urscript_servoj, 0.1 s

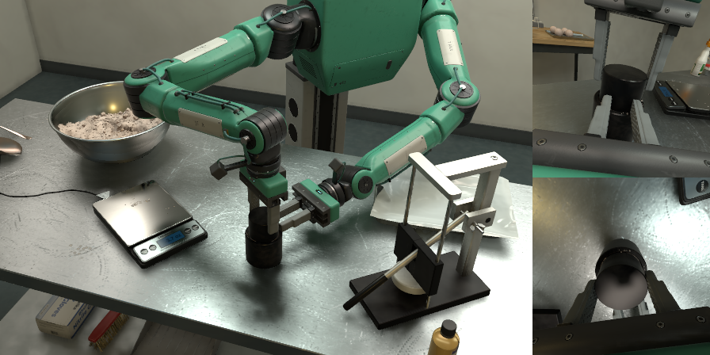R joints 65 76 -58 100 85 -98 -74, 528 -522 1007, 0 0 -100, -100 -9 0, 62. L joints 69 -22 -98 55 -128 -7 23, 521 -481 979, 13 -99 -8, -99 -13 1, 26. Torso joints 642. Camera 1347 -920 1758, -73 36 -58, 45 89 -1
servoj([1.1367, 1.3299, -1.0129, 1.7378, 1.4889, -1.7167, -1.2862]) # right
rq_move(112) # right
servoj([1.2107, -0.3886, -1.7086, 0.9554, -2.2384, -0.1190, 0.3944]) # left
rq_move(194) # left
set_torso([0.642])

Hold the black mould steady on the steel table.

servoj([1.1220, 1.3303, -1.0175, 1.7362, 1.4830, -1.6994, -1.2884]) # right
rq_move(135) # right
servoj([1.2155, -0.3905, -1.7201, 0.9509, -2.2325, -0.1113, 0.4055]) # left
